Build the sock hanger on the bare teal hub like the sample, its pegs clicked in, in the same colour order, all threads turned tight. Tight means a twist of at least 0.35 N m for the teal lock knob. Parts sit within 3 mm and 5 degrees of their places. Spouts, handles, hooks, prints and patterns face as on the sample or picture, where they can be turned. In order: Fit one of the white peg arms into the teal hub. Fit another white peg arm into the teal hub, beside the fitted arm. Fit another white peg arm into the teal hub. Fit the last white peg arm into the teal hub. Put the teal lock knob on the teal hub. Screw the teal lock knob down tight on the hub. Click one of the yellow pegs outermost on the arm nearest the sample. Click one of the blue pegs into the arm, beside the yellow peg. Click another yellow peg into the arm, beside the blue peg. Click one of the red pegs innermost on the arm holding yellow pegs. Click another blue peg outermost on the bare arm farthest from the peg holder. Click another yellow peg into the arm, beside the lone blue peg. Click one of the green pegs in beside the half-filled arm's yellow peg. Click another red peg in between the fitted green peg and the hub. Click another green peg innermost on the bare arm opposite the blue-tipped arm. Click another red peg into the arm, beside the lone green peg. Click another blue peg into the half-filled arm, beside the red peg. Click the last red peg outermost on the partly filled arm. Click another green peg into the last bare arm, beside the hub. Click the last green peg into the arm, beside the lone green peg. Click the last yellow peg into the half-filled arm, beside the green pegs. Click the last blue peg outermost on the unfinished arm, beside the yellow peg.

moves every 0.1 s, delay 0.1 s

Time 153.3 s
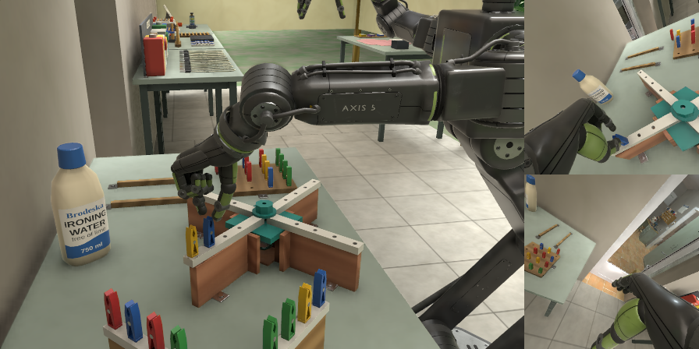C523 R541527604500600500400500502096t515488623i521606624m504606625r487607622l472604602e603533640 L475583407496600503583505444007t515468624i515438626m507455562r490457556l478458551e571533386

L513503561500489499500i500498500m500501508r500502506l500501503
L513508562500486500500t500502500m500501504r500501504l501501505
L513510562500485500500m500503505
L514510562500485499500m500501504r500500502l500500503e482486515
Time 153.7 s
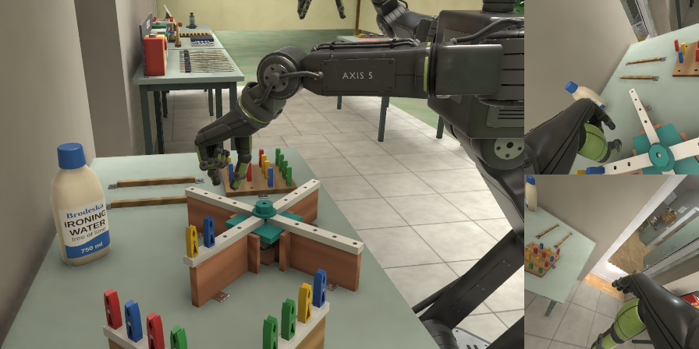C523 R541527604500600500400500502096t515488623i521606624m504606625r487607622l472604602e603533640 L481585433497600501592503460010t514470624i515435626m507456569r490459562l478460556e570528387

L514510562501485499500r500500502l500500502
L513510561501484500500r500500502
L513511560501484499500m499499502r500500502
L513510560501484499500r500500502l501500501e464494541
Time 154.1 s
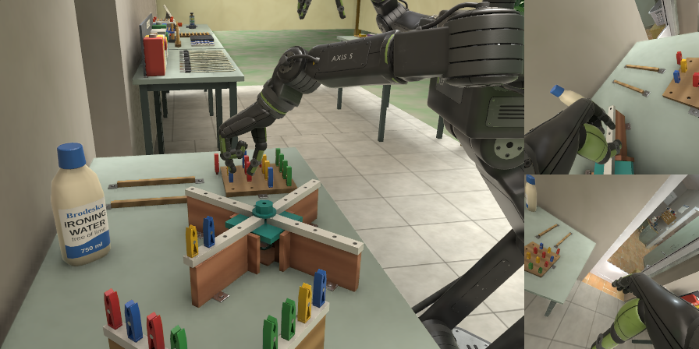C523 R541527605500600500400500502096t515488623i521606624m504606625r487607622l472604602e603533640 L487590460498600500598502481010t514471624i515435626m507457573r490459564l478460558e558525399

L513510561501484499500
L513509560500485499500l500501501
L514510560500485499500e468504559
L513510559501485499500e474504561
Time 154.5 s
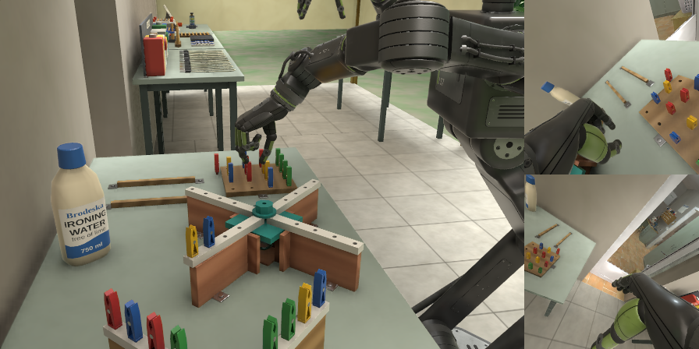C523 R541527605500600500400500502096t515488623i521606624m504606625r487607622l472604602e603533640 L493595487500600499600501504010t514471624i515435626m506457574r490459566l479461560e543525422

L513510555501489500500e480508559
L511509546500494500500e487510550
L508510534501497500500e492510537
L506512521e496508523
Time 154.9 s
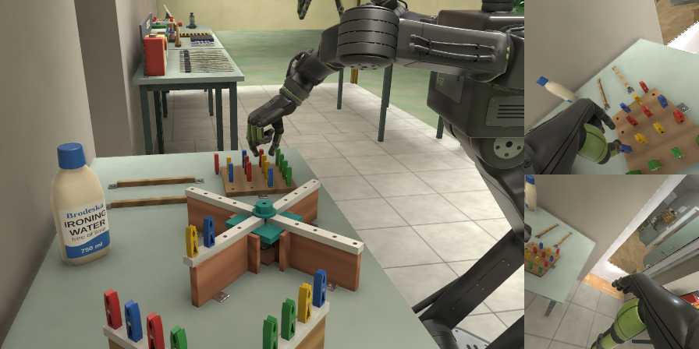C523 R541527605500600500400500502096t515488623i521606624m504606625r487607622l472604602e603533640 L498599510500600499598500519010t514471624i515435626m506457574r490459566l478461560e537528444

L503508509
hold
hold
hold
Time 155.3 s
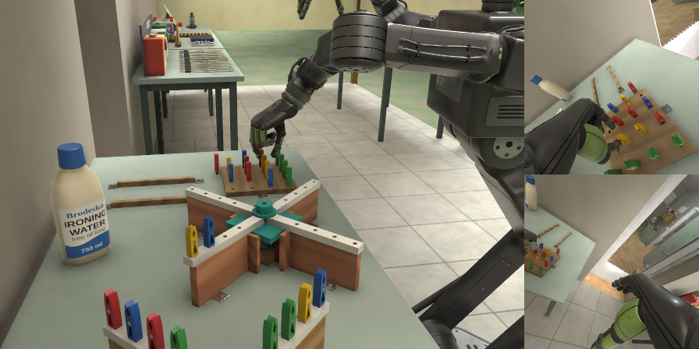C523 R541527605500600500400500502096t515488623i521606624m504606625r487607622l472604602e603533640 L499603514500600500598500519010t514471624i515435626m506457574r490459566l478461560e536529447

L501509500500500500500
L501518500i500501500
L501519499t501496499i501506498l501500499
L501513499t500496501i500505500l501500500
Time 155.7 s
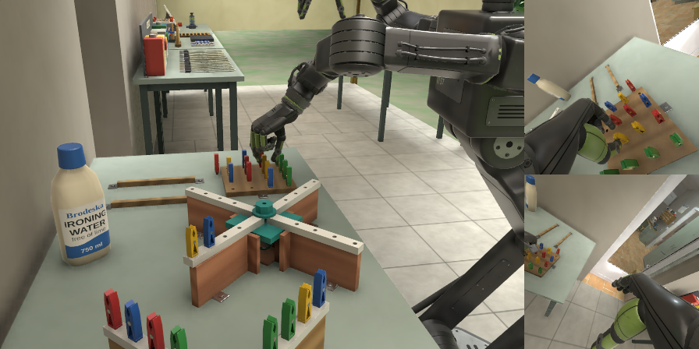C523 R541527605500600500400500502096t515488623i521606624m504606625r487607622l472604602e603533640 L499608515500600500598500519010t514471624i515436626m506457574r490459566l478461560e536533447

L502507499i500504500
Lt500498501i500502501
L501499499t500495500i500505500
Lt500494499
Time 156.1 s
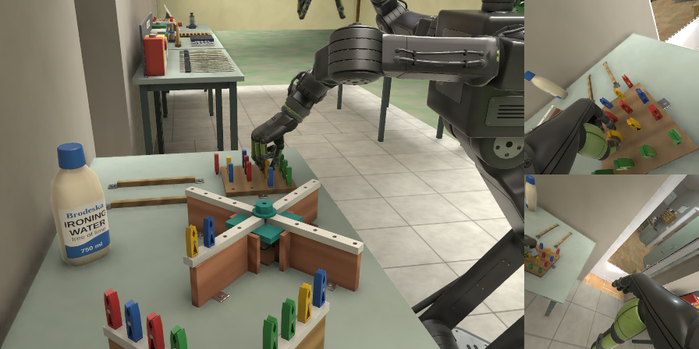C523 R541527605500600500400500502096t515488623i521606624m504606625r487607622l472604602e603533640 L499611515500600500598500519004t515467625i516441625m506457574r490459566l479461560e536535448

Lt500496500i500504500
Lt501493497i501507497m500500499l500500499
Lt502486495i503514494m500500497r500500497l500500498
L501497499t502480492i503519491l501500497
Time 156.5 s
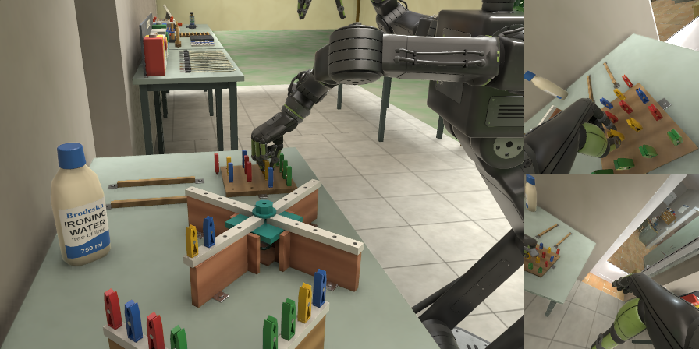C523 R541527605500600500400500502096t515488623i521606624m504606625r487607622l472604602e603533640 L499611515500600500598500519000t515465625i516443626m506456574r490459566l479461559e536535448

L501486499t502481493i503518493m500500497r500500497
L500472497i503517493m500500497r500500497l501499497
L499457490500502500500m500500497e504474488
L498451480500505500500m500500497r500500497l500500498e508468475
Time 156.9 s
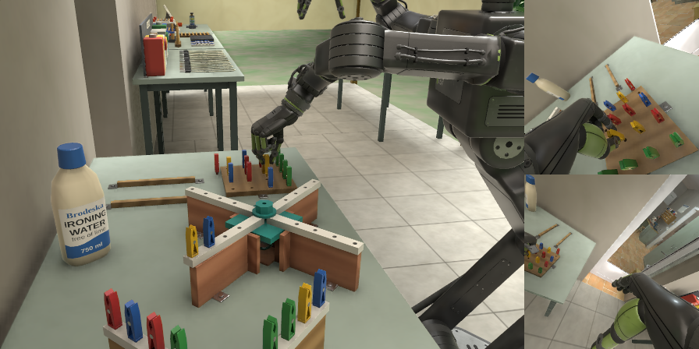C523 R541527605500600500400500502096t515488623i521606624m504606625r487607622l472604602e603533640 L499603514500600500598500519000t514464624i516444625m506456570r490459561l479461556e536528444

L495461459500510500500m500500497r500500497l500500498e513477453
L492479441500514500500e519491437
L489487432500516500500t503482493m500500497r500499497l500499498e527496431
L489489431500516500500e532500436
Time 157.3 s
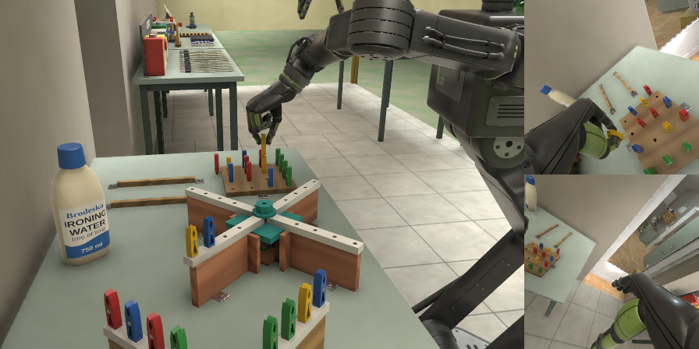C523 R541527605500600500400500502096t515488623i521606624m504606625r487607622l472604602e603533640 L495588494500600500600500502000t514464624i516444625m506456567r490460558l479460553e545521419

L490488432500516500500m500500497e537502441
L490488433499516500500m500499498r500499499l500499499
L490488433499516500500
L490487433499516500500
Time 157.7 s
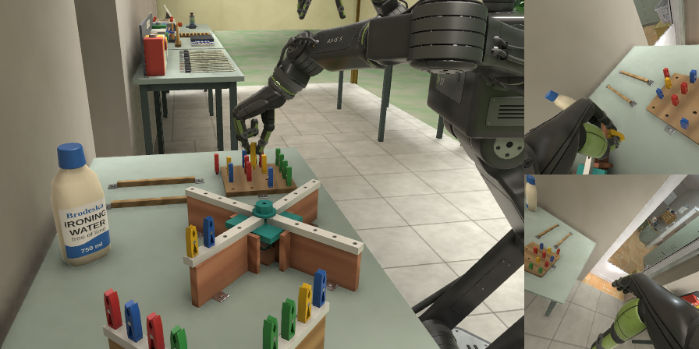C523 R541527604500600500400500502096t515488623i521606624m504606625r487607622l472604602e603533640 L490584468500600500598500481000t515464624i516444625m506455564r490459557l478459552e557523400

L489488432499516500500r499499499l500499499
L489489432500517500500
L489489431500517500500e517508487
L490490433499516500500
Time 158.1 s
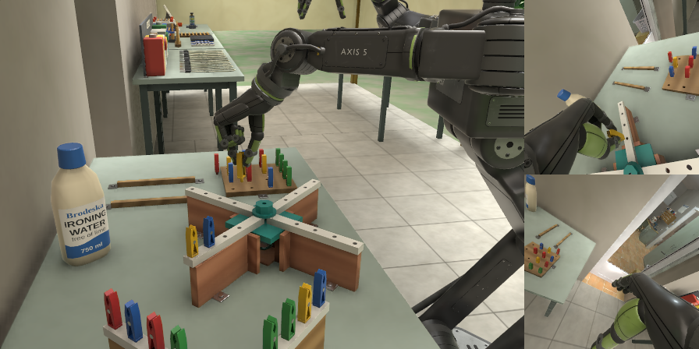C523 R541527604500600500400500502096t515488623i521606624m504606625r487607622l472604602e603533640 L484579435500600501589500455000t515464624i516444625m506455563r490457556l478458551e572528386

L492502443499513500500
L494516455499509500500
L497524474
L499526491
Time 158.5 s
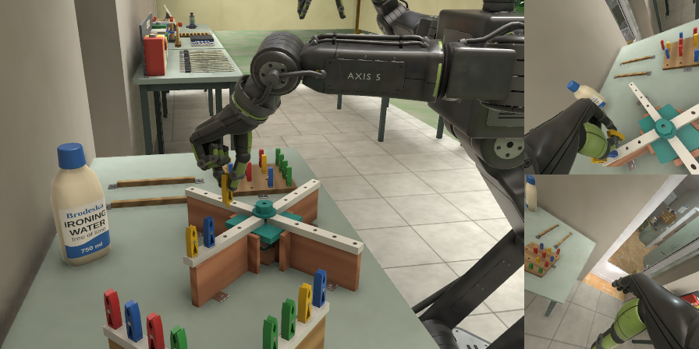C523 R541527604500600500400500502096t515488623i521606624m504606625r487607622l472604602e603533640 L480582412500600501581500441000t515464624i516444625m506455563r490457556l478458550e572533385

L501517499
L502505501500501501500
hold
L501498500500500500500
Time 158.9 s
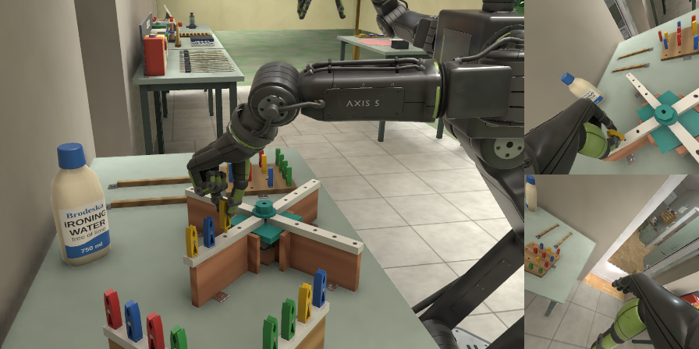C523 R541527604500600500400500502096t515488623i521606624m504606625r487607622l472604602e603533640 L480588411500600500580500440000t515464624i516444625m506455563r490457556l478458550e573535385

hold
hold
L501502500501498501500
L501504500501496502500
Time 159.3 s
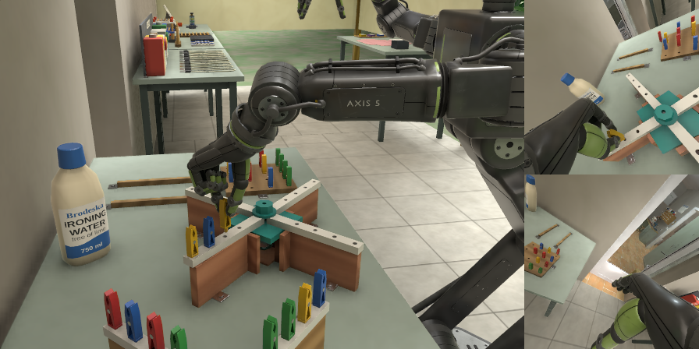C523 R541527604500600500400500502096t515488623i521606624m504606625r487607622l472604602e603533640 L480588411500600501581500441000t515464624i516444625m506455563r490457556l478458550e573535385

L501505499501497502500
L499504500
L500505500
L501505500e499497501
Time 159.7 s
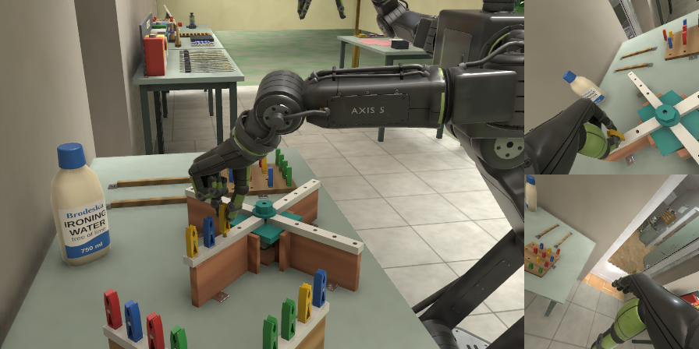C523 R541527604500600500400500502096t515488623i521606624m504606625r487607622l472604602e603533640 L480590411498600502583503444000t515463624i516444625m506455563r490457556l478458550e573536384

L502504500e500499500
hold
hold
hold
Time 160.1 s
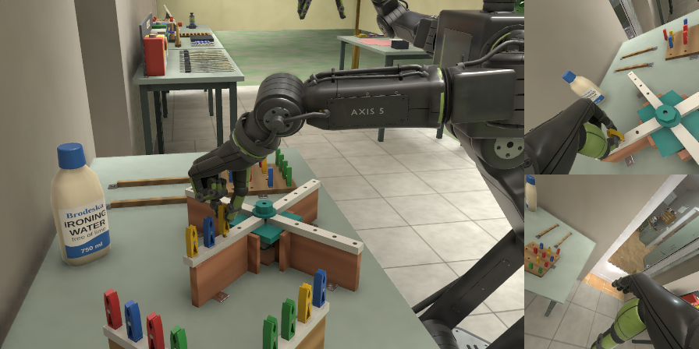C523 R541527605500600500400500502096t515488623i521606624m504606625r487607622l472604602e603533640 L480591411497600502583503444000t515463624i516444625m506455563r490457556l478458550e573536384

L501501499
L501498499
L502495500
L502493500
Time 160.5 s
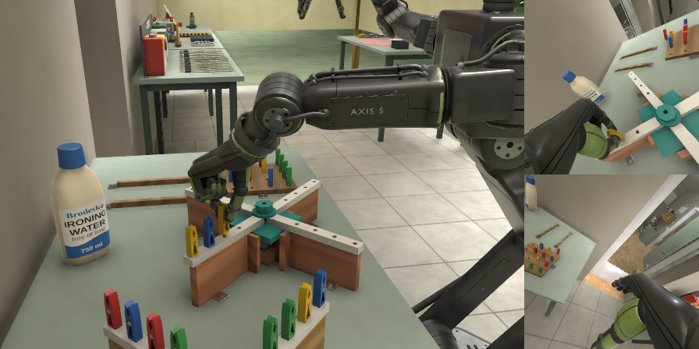C523 R541527604500600500400500502096t515488623i521606624m504606625r487607622l472604602e603533640 L480590411498600502583503444000t515463624i516443625m506455563r490457556l478458550e573536384

hold
L501497500
hold
hold
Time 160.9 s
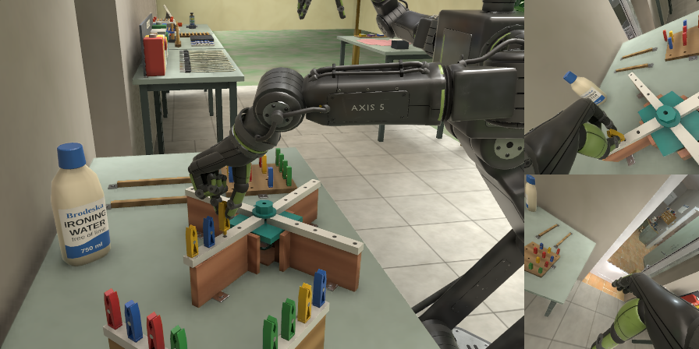C523 R541527604500600500400500502096t515488623i521606624m504606625r487607622l472604602e603533640 L480589411498600502583503444000t515463624i516443625m506455563r490457556l478458550e574535384

hold
hold
L501499501
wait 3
L502499500501500501500
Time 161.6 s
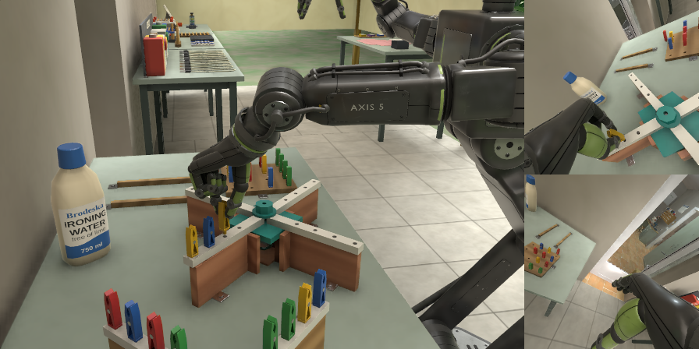C523 R541527604500600500400500502096t515488623i521606624m504606625r487607622l472604602e603533640 L480589411498600502583503444000t515463624i516443625m506455563r490457556l478458550e573535384

L503500500501500502500
L502502499501500502500
L500504499
L500505500
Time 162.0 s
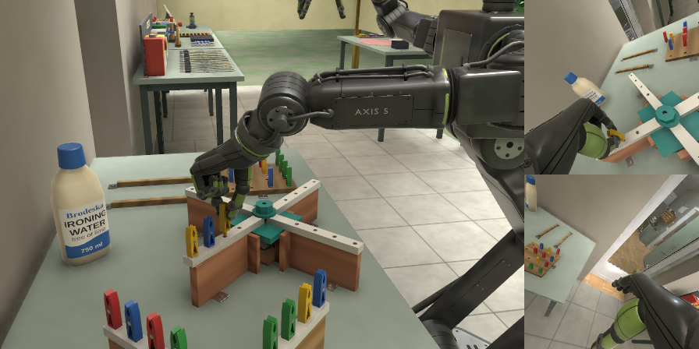C523 R541527604500600500400500502096t515488623i521606624m504606625r487607622l472604602e603533640 L480590411496600503582505444000t515463624i516444625m506455563r490457556l478458550e575536384

L501505500
hold
hold
L501504499
